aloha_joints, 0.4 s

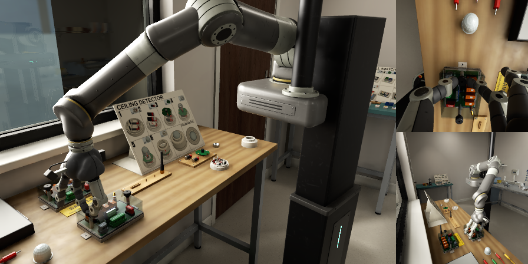R joints -98 75 -46 76 42 63 9, 270 615 83, 0 0 -100, 98 21 0, 16, tips 0 -21 175, 30 95 176, 0 19 178, -30 98 175. Torso joints 964. Base. Camera -462 858 550, 71 -62 -32, -66 -75 1
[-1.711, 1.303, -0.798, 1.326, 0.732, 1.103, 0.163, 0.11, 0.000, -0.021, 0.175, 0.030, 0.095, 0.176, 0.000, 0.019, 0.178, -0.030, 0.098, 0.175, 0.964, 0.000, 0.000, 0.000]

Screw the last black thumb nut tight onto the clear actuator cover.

[-1.774, 1.377, -0.933, 1.325, 0.843, 1.208, 0.846, 0.10, 0.000, -0.022, 0.175, 0.030, 0.094, 0.176, 0.000, 0.020, 0.178, -0.030, 0.098, 0.175, 0.964, 0.000, 0.000, 0.000]
